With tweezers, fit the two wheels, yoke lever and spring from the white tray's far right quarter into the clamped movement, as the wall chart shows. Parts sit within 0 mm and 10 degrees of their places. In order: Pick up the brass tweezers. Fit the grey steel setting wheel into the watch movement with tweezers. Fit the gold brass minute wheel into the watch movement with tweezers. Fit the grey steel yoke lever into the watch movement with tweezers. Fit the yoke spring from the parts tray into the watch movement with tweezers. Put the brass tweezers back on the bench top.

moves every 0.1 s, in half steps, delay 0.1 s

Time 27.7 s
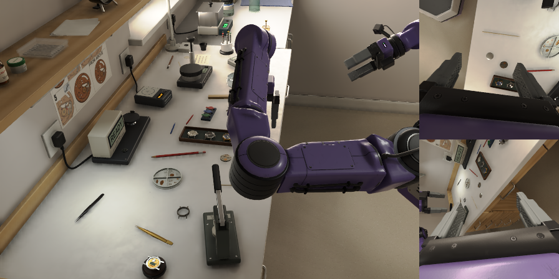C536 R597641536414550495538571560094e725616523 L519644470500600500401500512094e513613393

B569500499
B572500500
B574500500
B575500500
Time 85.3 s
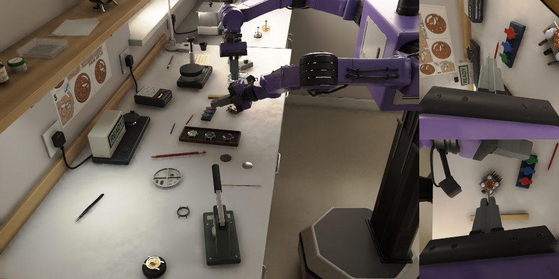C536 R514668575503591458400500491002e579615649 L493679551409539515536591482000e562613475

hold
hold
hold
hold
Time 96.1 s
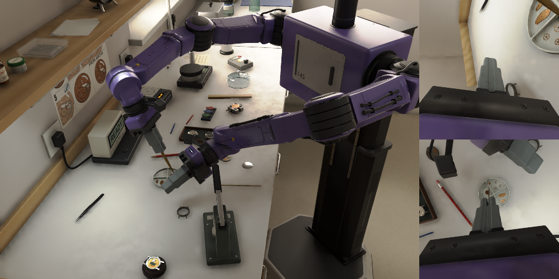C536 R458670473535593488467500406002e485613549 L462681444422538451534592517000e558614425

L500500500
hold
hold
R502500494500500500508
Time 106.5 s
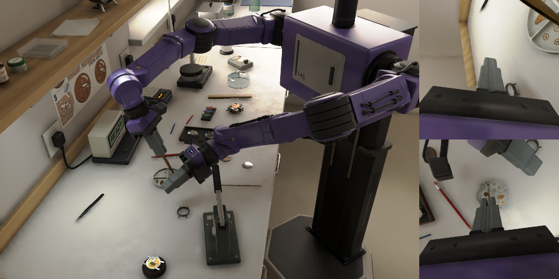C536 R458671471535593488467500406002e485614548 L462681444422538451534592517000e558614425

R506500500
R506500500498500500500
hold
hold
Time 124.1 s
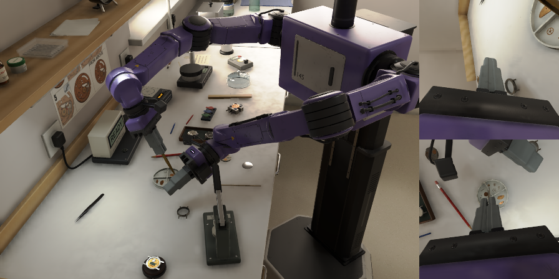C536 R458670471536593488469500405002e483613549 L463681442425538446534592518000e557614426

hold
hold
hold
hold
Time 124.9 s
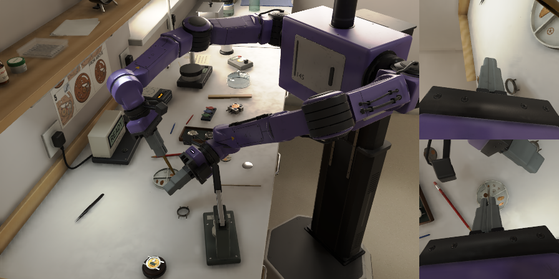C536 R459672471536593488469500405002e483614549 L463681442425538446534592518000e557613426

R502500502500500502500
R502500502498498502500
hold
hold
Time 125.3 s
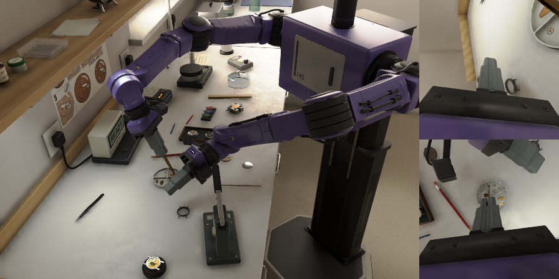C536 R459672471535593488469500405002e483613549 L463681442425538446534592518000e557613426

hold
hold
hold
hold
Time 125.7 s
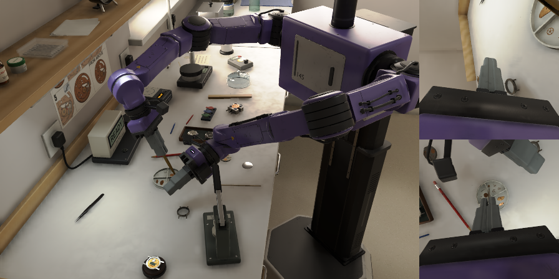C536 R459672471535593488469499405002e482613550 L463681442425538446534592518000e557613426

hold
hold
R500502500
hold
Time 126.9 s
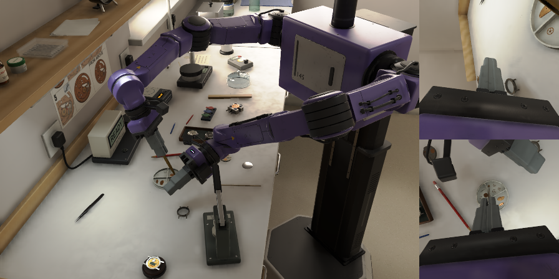C536 R459672471535593488469499405002e482614550 L463681442425538446534592518000e557613426

hold
hold
hold
hold
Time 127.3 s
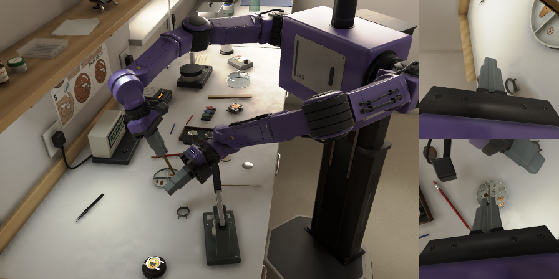C536 R459672471535593488469499405002e482614550 L463681442425538446534592518000e557613426

hold
hold
hold
hold
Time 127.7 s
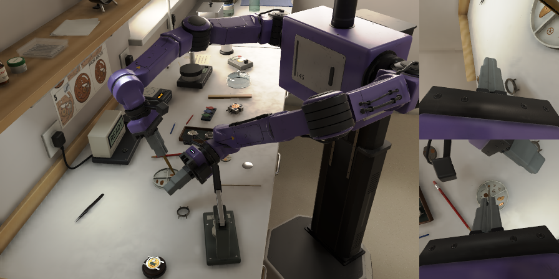C536 R459672471535593488469499405002e482614550 L463681442425538446534592518000e557613426

hold
R500498500
R500496500
hold
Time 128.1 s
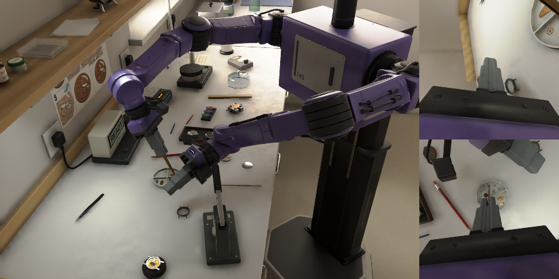C536 R459672471535593488469499405002e482614550 L463681442425538446534592518000e557613426

hold
hold
hold
hold
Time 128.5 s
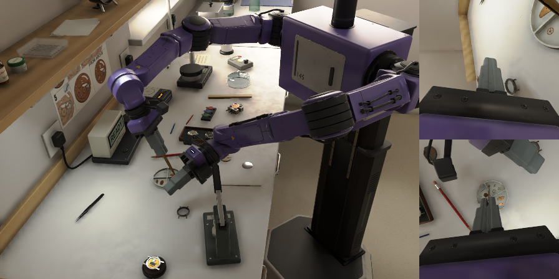C536 R459671471535593488469499405002e482613550 L463681442425538446534592518000e557613426

hold
hold
R500496500
R500492500
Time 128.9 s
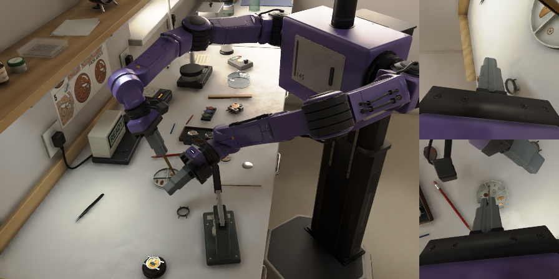C536 R459671471535593488469499405002e482613550 L463681442425538446534592518000e557613426

R500488500
R502486500
hold
hold
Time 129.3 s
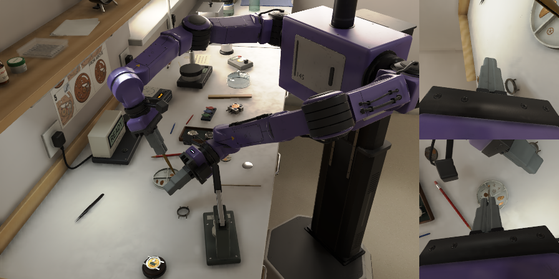C536 R459670471535593488470499405002e483612550 L463681442425538446534592518000e557613426

hold
hold
R506478508500498508500 L504480496
R515458515501496518500 L508460494500504500500
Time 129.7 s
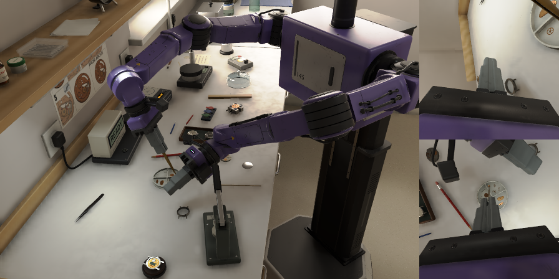C536 R459669471535593488469499405002e482612550 L463681442425538446534592518000e557613425

R527438527499494530500 L508448504498514498500
R537432535500492540500 L505450520494524496500
R544430540498490544500 L501458536492534494500e527478473
R544434540500490544500 L498466542492538492500e525484475
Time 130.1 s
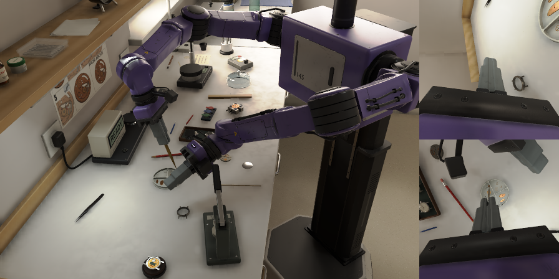C536 R462662474523597488472495404002e481606558 L464675443422538450535592516000e560609423

R531452531499492532500 L497478534494530494500e519488481
L497488518496520496500
R508490508500498508500
hold
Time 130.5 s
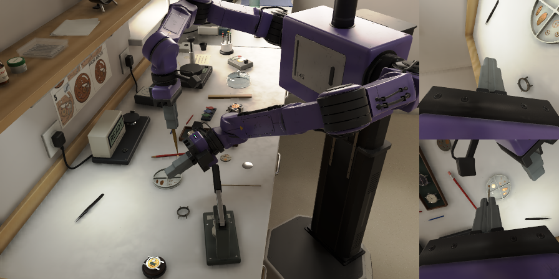C536 R468654479504599488478489403002e482598568 L464671448416539462540591505000e563607420

hold
hold
hold
B500500499
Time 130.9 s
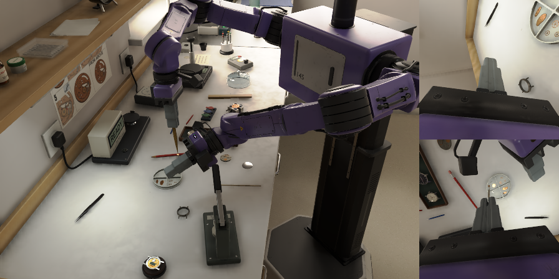C536 R467654479504599488478489403002e482598568 L464671448416539463541591505000e563607419

B496500493
B488500481
R500498504 L502498506 B478501469
B469501461
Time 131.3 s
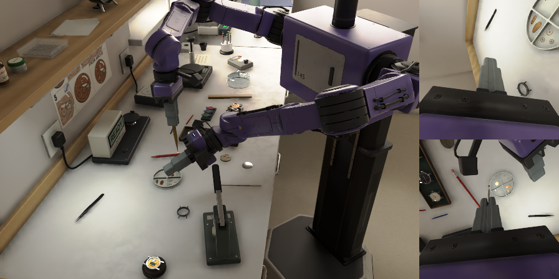C536 R467654484503599489475490404002e485598573 L462671453415540466541591504000e561607422

R506494510 B462501454
L504496504 B456501446
R504498500 B452501437
L500500500 B450502431
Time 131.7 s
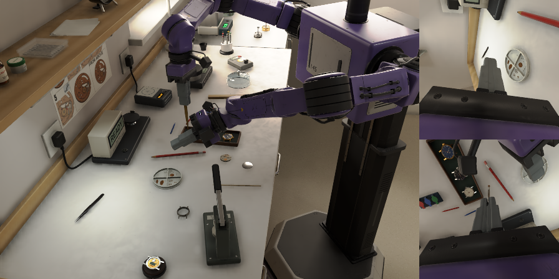C536 R477654517501599488458489410002e515598604 L467671488410539482541591496000e558607440

B450502426
R500498504 L502498504 B451502427
B453502432
B457501437
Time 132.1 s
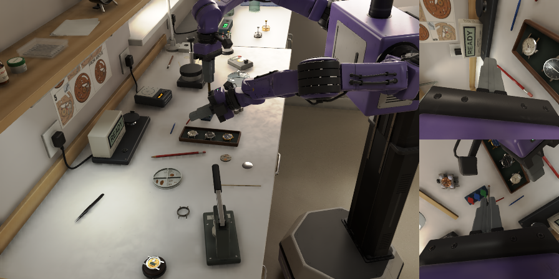C536 R494654549499599488441489420002e543598624 L478671522408539500539591488000e558607456

B464501446
B472500457
R496502496 L496502496 B480499470
B489499483
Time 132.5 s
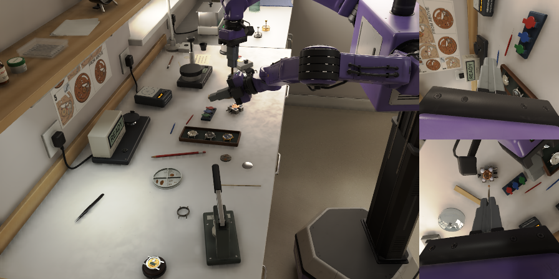C536 R514653574496599488429489431002e576598640 L494670550409539515536591482000e561607472

hold
R496502494 L496502494
hold
hold
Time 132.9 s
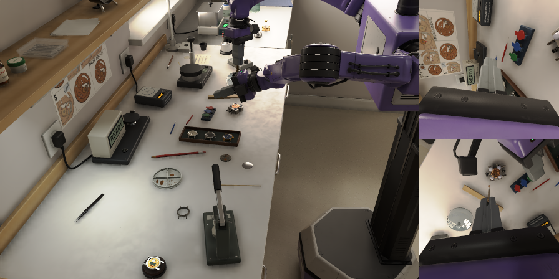C536 R516653576496599488427489432002e578598641 L495671552410539517536591481000e561606472

hold
R502498500
hold
hold
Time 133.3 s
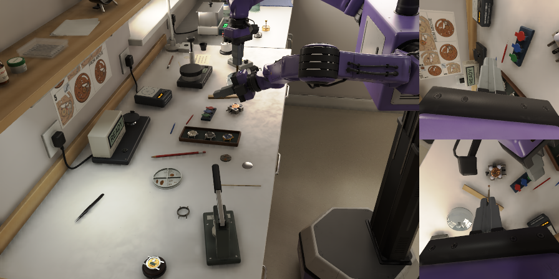C536 R516653576496599488427489432002e578598641 L495671552410539517536591481000e561606472

B500500500
hold
hold
R489516484502500490500 L490510492
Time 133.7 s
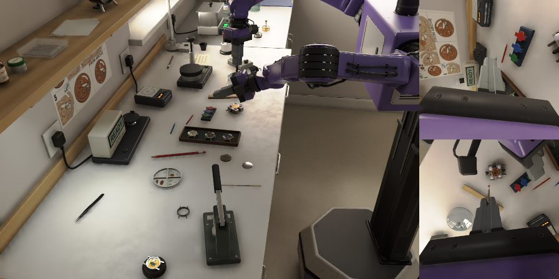C536 R516653576496599488427489432002e578598641 L495671552410539517536591481000e561606472

R479532471503498482500 L477522485
R474546463505498478500 L475536485
R479548465505498482500 L480542489
R487546473 L490542496
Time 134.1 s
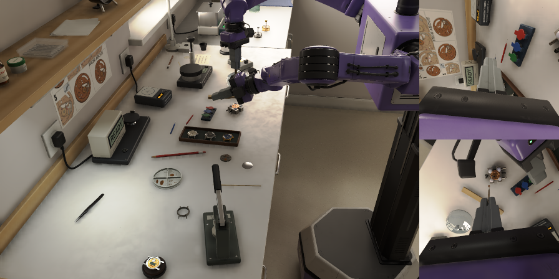C536 R513658572505599490427497432002e573600632 L492674551410539517536591481000e561609472

R495540480 L498536504
R500528490500500498500 L502524506
hold
hold
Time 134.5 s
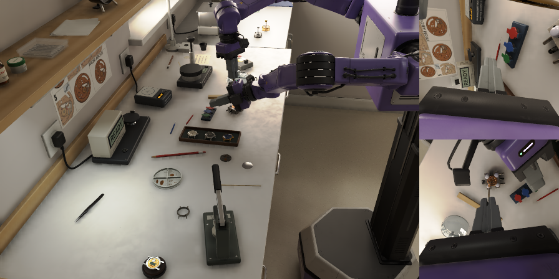C536 R512664569508599491427500431002e571603629 L492679551410539517536591481000e560612473

hold
L500502500
R502500500
hold
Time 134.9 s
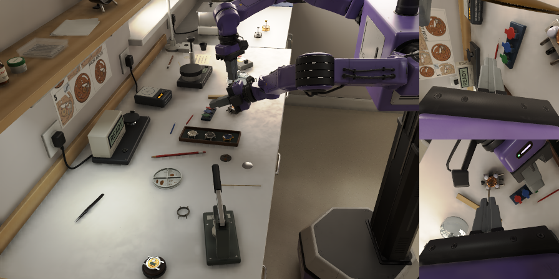C536 R512664569509599491427500431002e571603628 L492680551410539517536591481000e560612474

hold
hold
R500502494
R502506488
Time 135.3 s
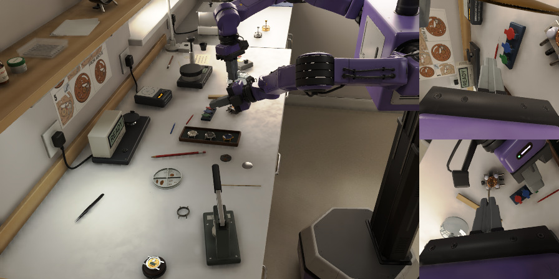C536 R512664569509599491427500431002e571603628 L492680551410539517536591481000e560613474

R503508482
R503508482
R501506486
hold
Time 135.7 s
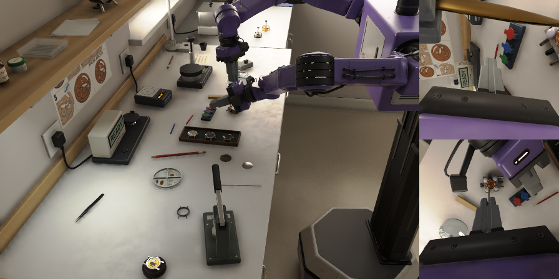C536 R513666567509599491427500432002e570603627 L492680551410539517536591481000e560613474

hold
hold
hold
hold
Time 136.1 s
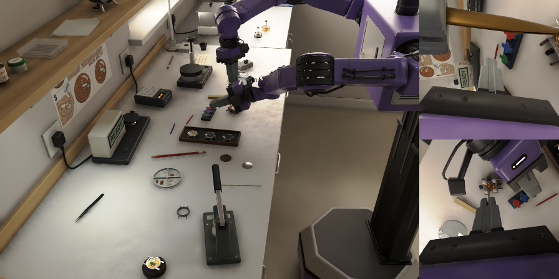C536 R512666566509599491427500432002e570604627 L492680551410539517536591481000e560613474

hold
hold
R502500502498498500500
hold
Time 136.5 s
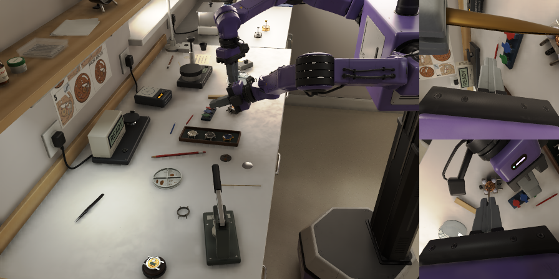C536 R512666566509599491427500431002e570604627 L492680551410539517536591481000e560613474

hold
hold
hold
hold
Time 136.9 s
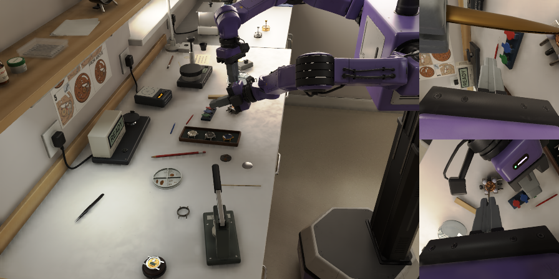C536 R513666566509599490428500431002e570604627 L492680551410539517536591481000e560613474

hold
hold
hold
R500500500500502500500
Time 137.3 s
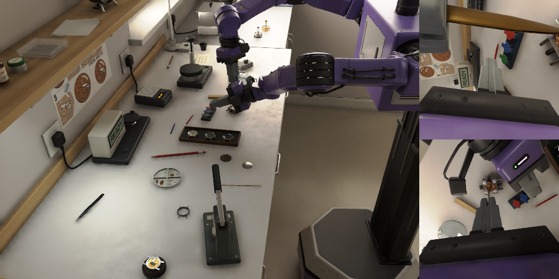C536 R513666566509599490428500431002e570604627 L492680551410539517536591481000e560613474

hold
hold
hold
hold
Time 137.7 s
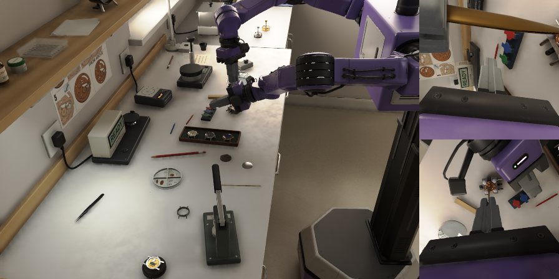C536 R513666566509599490427500431002e570604627 L492680551410539517536591481000e560613474

hold
hold
hold
hold
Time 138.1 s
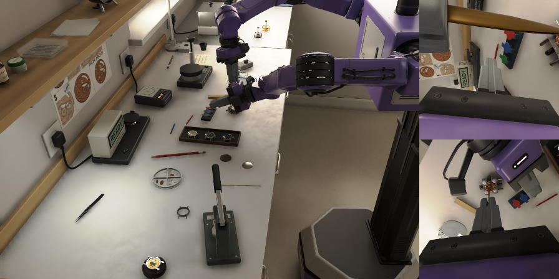C536 R513666566509599490427500431002e570604627 L492680551410539517536591481000e560613474

hold
hold
hold
hold
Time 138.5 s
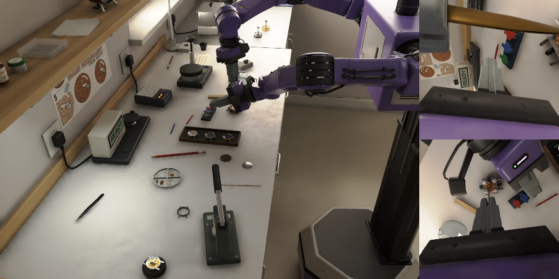C536 R513666566509599490427500431002e570604627 L492680551410539517536591481000e560613474

R500500500500502500500
hold
hold
hold
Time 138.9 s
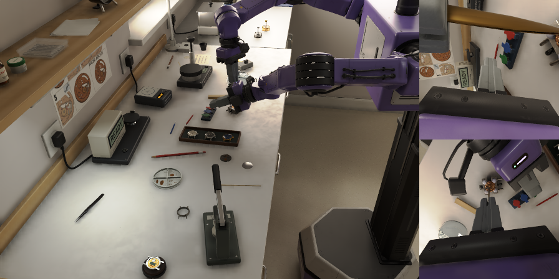C536 R513666566509599490427500432002e570604627 L492680551410539517536591481000e560613474

hold
hold
hold
hold
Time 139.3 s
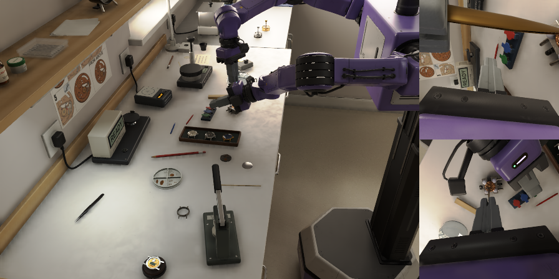C536 R513666566509599490427500432002e570604627 L492680551410539517536591481000e560613474

hold
R500500500500498500500
hold
hold
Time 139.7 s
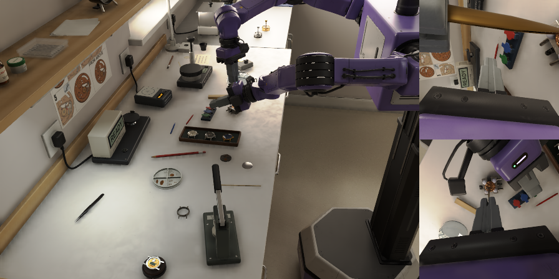C536 R513666566509599490427500432002e570604627 L492680551410539517536591481000e560613474

hold
hold
hold
hold
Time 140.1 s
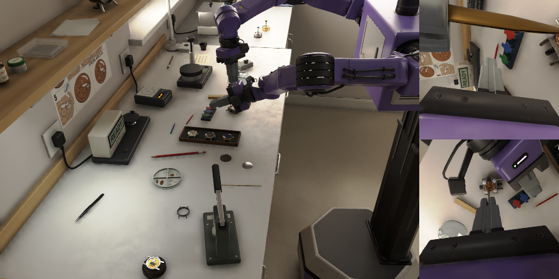C536 R513666566509599490427500432002e570604627 L492680551410539517536591481000e560613474

hold
R502500500500500502500
hold
hold
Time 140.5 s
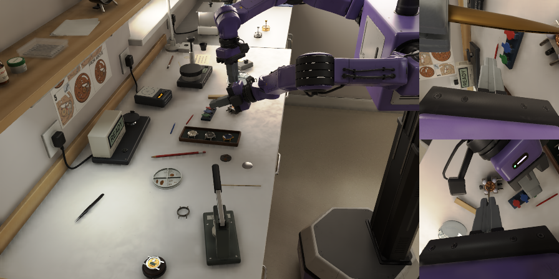C536 R513666566508599490427500431002e570604628 L492680551410539517536591481000e560613474

hold
hold
hold
hold
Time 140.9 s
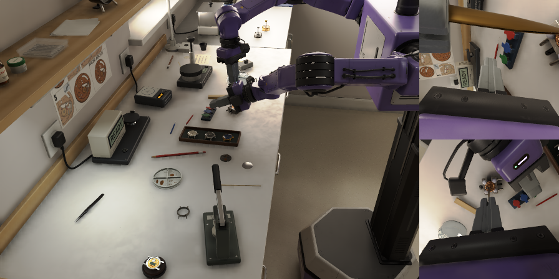C536 R513666566508599490427499431002e570604628 L492680551410539517536591481000e560613474

hold
hold
hold
hold
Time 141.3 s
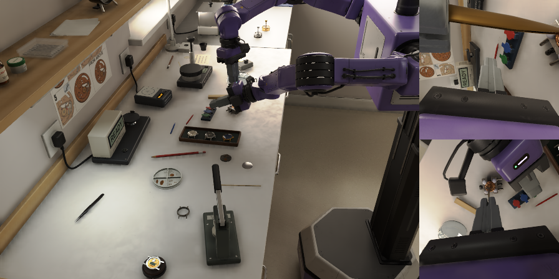C536 R513666566508599490427499432002e570604628 L492680551410539517536591481000e560613474

hold
hold
hold
R500500500500500500508
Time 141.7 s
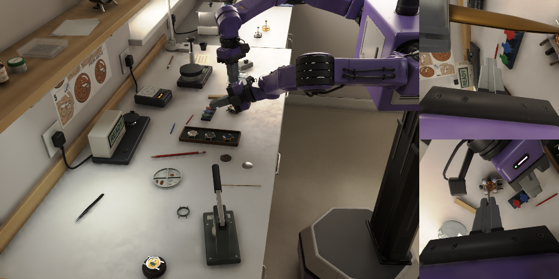C536 R513666566508599490427499432002e570604628 L492680551410539517536591481000e560613474

hold
hold
hold
hold
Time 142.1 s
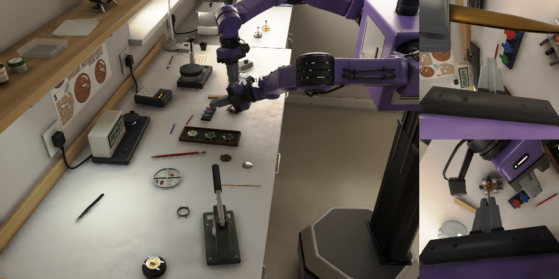C536 R513666566508599490427499432002e570604628 L492680551410539517536591481000e560613474

hold
hold
hold
hold
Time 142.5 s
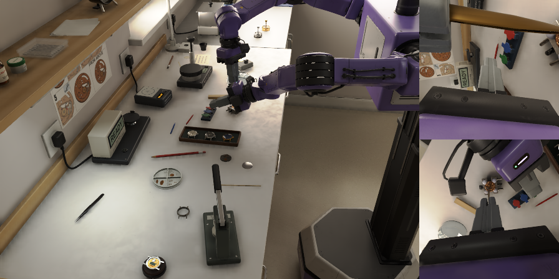C536 R513666566508599490427499432002e570604628 L492680551410539517536591481000e560613474

hold
R500500500500502500500
hold
hold
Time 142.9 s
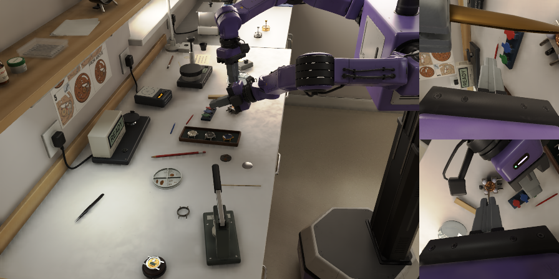C536 R513666566508599490427499432002e570604628 L492680551410539517536591481000e560613474

hold
hold
hold
hold
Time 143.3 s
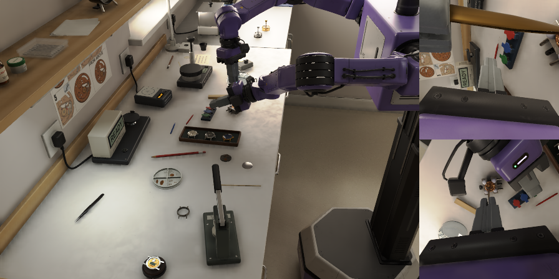C536 R513666566508599490427499432002e570604628 L492680551410539517536591481000e560613474

hold
R500496500
R500492500
R500488500
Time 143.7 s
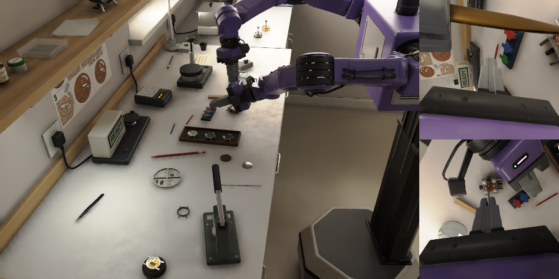C536 R513666566508599490427499432002e570604628 L492680551410539517536591481000e560613474

R500486500
hold
hold
hold
